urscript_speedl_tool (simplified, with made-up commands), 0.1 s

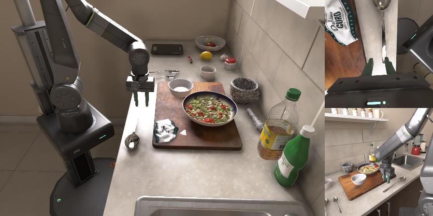R -87 575 779, 0 100 0, -100 0 3, 32. Camera 1556, 0 61 79, 100 0 0

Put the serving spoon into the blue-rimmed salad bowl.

speedl(in_tool([0.063, 0.015, 0.016, 0.00, 0.00, 0.00]), a=5)
rq_move(180)
